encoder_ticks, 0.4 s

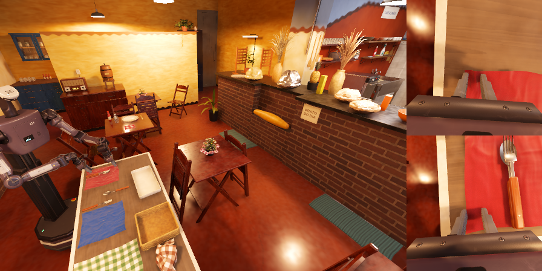R joints 16 10 -60 95 -23 -69 50, 397 108 16, 35 25 -90, 59 -81 0, 29. L joints 26 17 -18 73 -59 -77 107, 570 222 15, 21 15 -96, 59 -81 0, 24. Torso joints 790. Base. Camera 1619 -957 1065, -14 86 -49, 99 15 -1
2230,2167,1371,3132,1782,1258,2614,29,2346,2238,1841,2874,1377,1172,3270,24,790,0,0,2048

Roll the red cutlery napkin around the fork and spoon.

2222,2165,1390,3129,1767,1260,2609,17,2352,2235,1832,2864,1388,1176,3267,14,790,0,0,2048
